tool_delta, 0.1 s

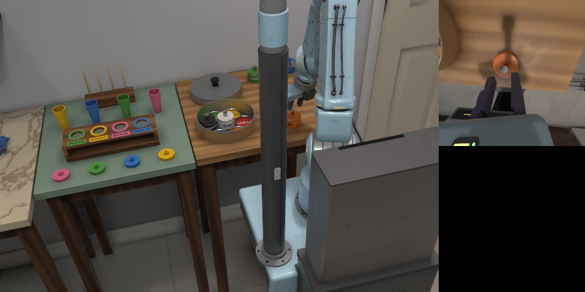R 190 848 1235, -14 95 26, 89 0 45, 28. Base. Camera 1798, -5 63 77, 100 8 0

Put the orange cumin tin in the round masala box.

R501500517500500500501 B500500500
